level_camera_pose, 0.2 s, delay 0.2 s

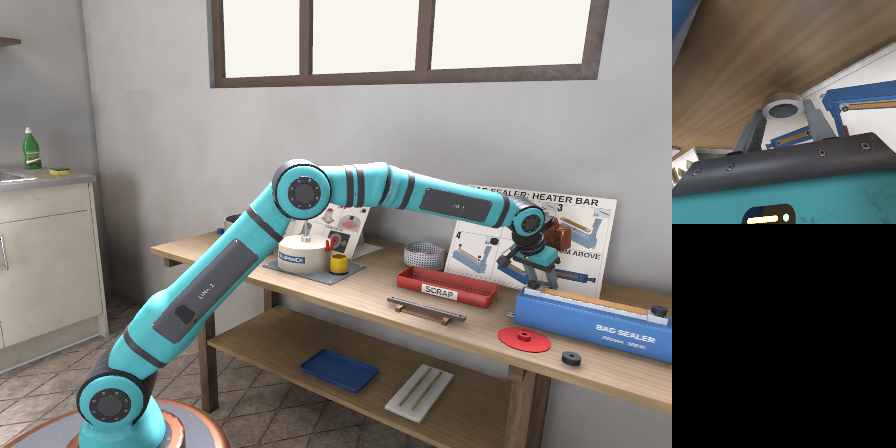R 565 416 1103, 47 85 24, -46 0 89, 53. Base. Camera 470, 1 24 97, 100 -2 0
R641604526547585524454500589053 B500500500

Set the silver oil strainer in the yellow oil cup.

R621591533540585535434500575043
